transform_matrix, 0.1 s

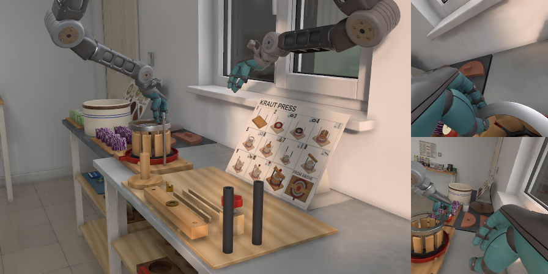R 399 -67 312, -3 45 -89, 87 45 20, 20, tips 15 29 124, 23 64 125, 6 64 126, -10 40 66. L 520 247 163, -1 1 -100, -97 25 1, 12, tips 15 -33 124, 24 -59 125, 6 -60 125, -10 -44 56. Base. Camera -1045 -234 466, 96 18 -22, 18 -98 0
right matrix: -0.489 0.872 -0.027 0.399 0.773 0.447 0.450 -0.067 0.405 0.199 -0.893 0.312; gripper: 0.020; thumb: 0.015 0.029 0.124; index: 0.023 0.064 0.125; middle: 0.006 0.064 0.126; ring: -0.010 0.040 0.066
left matrix: -0.246 -0.969 -0.006 0.520 -0.969 0.246 0.013 0.247 -0.011 0.009 -1.000 0.163; gripper: 0.012; thumb: 0.015 -0.033 0.124; index: 0.024 -0.059 0.125; middle: 0.006 -0.060 0.125; ring: -0.010 -0.044 0.056
base: 0.000 0.000 0.000

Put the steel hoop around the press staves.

right matrix: -0.489 0.872 -0.027 0.399 0.773 0.447 0.450 -0.067 0.405 0.199 -0.892 0.312; index: 0.024 0.063 0.125; middle: 0.006 0.065 0.126
left matrix: -0.246 -0.969 -0.014 0.520 -0.969 0.246 0.011 0.247 -0.007 0.017 -1.000 0.158; gripper: 0.000; thumb: 0.016 -0.050 0.118; index: 0.023 -0.051 0.123; middle: 0.006 -0.053 0.123
